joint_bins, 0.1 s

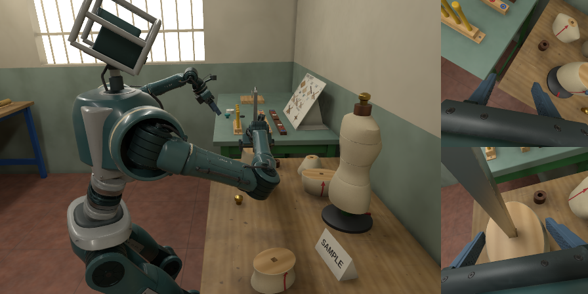R joints 62 17 -66 85 -119 52 0, 565 83 169, 39 65 -65, 86 -50 1, 110. L joints 66 70 -49 104 -104 78 19, 531 372 273, 54 -10 -84, -18 -98 0, 66. Torso joints 352. Base. Camera -117 -914 651, 43 83 -37, 88 -47 -2

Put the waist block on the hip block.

129 132 129 133 129 130 129 255 128 128 128 128 128 128 128 152 128 128 128 128
